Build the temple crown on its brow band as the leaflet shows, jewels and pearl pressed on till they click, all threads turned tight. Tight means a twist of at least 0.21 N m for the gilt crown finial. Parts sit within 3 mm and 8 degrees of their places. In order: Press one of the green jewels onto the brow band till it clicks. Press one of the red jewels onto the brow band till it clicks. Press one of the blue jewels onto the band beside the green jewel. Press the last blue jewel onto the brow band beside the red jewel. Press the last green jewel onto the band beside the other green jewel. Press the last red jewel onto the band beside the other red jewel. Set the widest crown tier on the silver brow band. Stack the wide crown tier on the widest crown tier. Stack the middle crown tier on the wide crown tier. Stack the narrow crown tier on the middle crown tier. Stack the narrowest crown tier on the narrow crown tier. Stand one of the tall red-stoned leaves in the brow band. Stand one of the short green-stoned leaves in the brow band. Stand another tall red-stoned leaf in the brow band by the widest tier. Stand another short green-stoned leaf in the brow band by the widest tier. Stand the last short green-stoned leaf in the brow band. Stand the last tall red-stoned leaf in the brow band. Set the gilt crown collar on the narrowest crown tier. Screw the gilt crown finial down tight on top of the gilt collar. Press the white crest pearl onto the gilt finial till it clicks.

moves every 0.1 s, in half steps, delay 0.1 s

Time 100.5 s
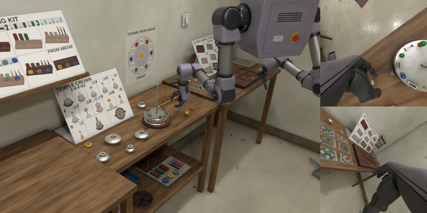C527 R669671692531592524498475597096t515488623i526605624m505606625r484606622l460602603e703632588 L530695659450573548433433533017t515476625i522431626m505456574r489460566l473462559e580644580

B472528467
B478522473
B484517480
B489510488
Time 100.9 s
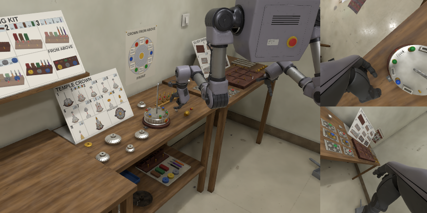C527 R670671671533592521507475597096t515488623i526605624m505606625r484606622l460602603e693632565 L528695652456573552437433540017t515476625i522431626m505456574r489460566l473462559e571644569

hold
hold
hold
hold
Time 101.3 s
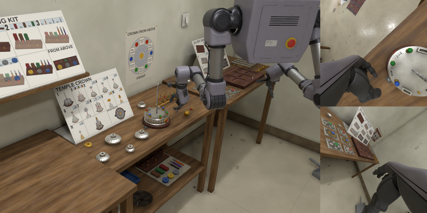C527 R671671667534592520509475596096t515488623i526605624m505606625r484606622l460602603e691632560 L528695651457573554438433541017t515476625i522431626m505456574r489460566l473462559e569644567

hold
hold
L502498501500500497500
L509490511497504482500
